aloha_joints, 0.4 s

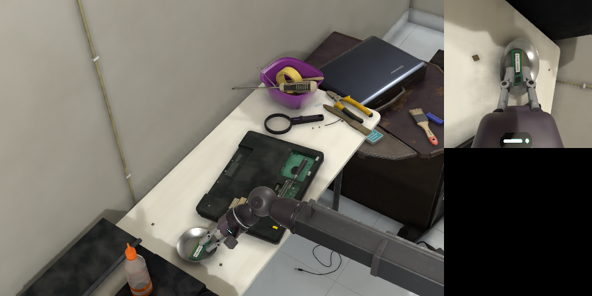R joints -49 153 181 42 -57 56, 574 765 27, -6 78 -63, 37 60 71, 13. Torso joints 209. Camera -341 764 1292, 70 -5 -71, -14 -99 -7
[-0.853, 0.153, 0.181, 0.727, -0.992, 0.983, 0.18, 0.209]

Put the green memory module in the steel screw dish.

[-0.853, 0.153, 0.181, 0.728, -0.992, 0.982, 0.19, 0.220]
